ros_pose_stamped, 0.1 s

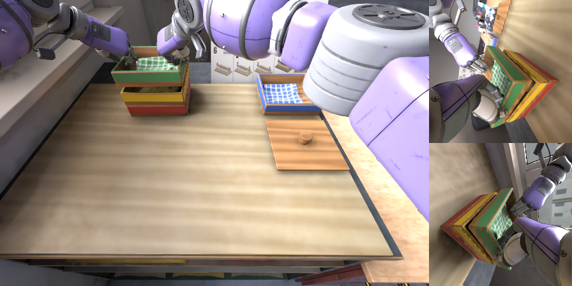R 743 98 168, 63 -18 -75, 12 98 -13, 2, tips 16 38 124, 23 55 125, 8 56 125, -10 43 55. L 745 274 167, 64 17 -75, -10 99 13, 2, tips 19 -39 124, 25 -56 125, 9 -56 124, -11 -43 56. Base. Head 0 50. Camera 197 0 435, 64 0 -77, 0 -100 0
right_pose: {position: {x: 0.7435, y: 0.0980, z: 0.1683}, orientation: {x: 0.035, y: 0.935, z: -0.081, w: 0.342}}
right_gripper: {position: 0.0023}
right_thumb: {thumb_x: 0.0156, thumb_y: 0.0383, thumb_z: 0.1238}
right_index: {index_x: 0.0225, index_y: 0.0553, index_z: 0.1253}
right_middle: {middle_x: 0.0077, middle_y: 0.0559, middle_z: 0.1248}
right_ring: {ring_x: -0.0099, ring_y: 0.0427, ring_z: 0.0553}
left_pose: {position: {x: 0.7445, y: 0.2744, z: 0.1672}, orientation: {x: -0.023, y: 0.936, z: 0.080, w: 0.342}}
left_gripper: {position: 0.0025}
left_thumb: {thumb_x: 0.0191, thumb_y: -0.0389, thumb_z: 0.1238}
left_index: {index_x: 0.0252, index_y: -0.0564, index_z: 0.1252}
left_middle: {middle_x: 0.0095, middle_y: -0.0563, middle_z: 0.1244}
left_ring: {ring_x: -0.0107, ring_y: -0.0428, ring_z: 0.0556}
base: {forward: 0.0000, left: 0.0000, turn_left: 0.000}
head: {pan: 0.002, tilt: 0.872}

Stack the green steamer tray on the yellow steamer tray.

right_pose: {position: {x: 0.7448, y: 0.0970, z: 0.1665}, orientation: {x: 0.036, y: 0.931, z: -0.080, w: 0.355}}
right_gripper: {position: 0.0000}
right_thumb: {thumb_x: 0.0185, thumb_y: 0.0707, thumb_z: 0.1078}
right_index: {index_x: 0.0196, index_y: 0.0365, index_z: 0.1164}
right_middle: {middle_x: 0.0056, middle_y: 0.0432, middle_z: 0.1186}
right_ring: {ring_x: -0.0099, ring_y: 0.0419, ring_z: 0.0557}
left_pose: {position: {x: 0.7458, y: 0.2755, z: 0.1665}, orientation: {x: -0.023, y: 0.931, z: 0.084, w: 0.354}}
left_gripper: {position: 0.0000}
left_thumb: {thumb_x: 0.0193, thumb_y: -0.0699, thumb_z: 0.1078}
left_index: {index_x: 0.0206, index_y: -0.0421, index_z: 0.1188}
left_middle: {middle_x: 0.0050, middle_y: -0.0393, middle_z: 0.1145}
head: {pan: 0.001, tilt: 0.872}
